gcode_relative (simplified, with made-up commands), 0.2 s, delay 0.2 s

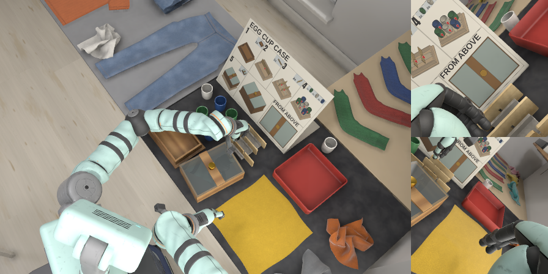R 405 8 198, 0 0 -100, 100 0 0, 81, tips 13 -10 103, 18 89 104, 3 90 105. L 660 232 116, 0 0 -100, -99 -16 0, 17, tips 13 -25 104, 17 -54 105, 3 -54 105. Base. Camera 312 -190 1228, 20 39 -90, 89 -46 0

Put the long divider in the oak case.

T2 G91 G1 X0.3 Y-2.4 Z-12.2 A0.0 B0.0 C0.0 S16.8
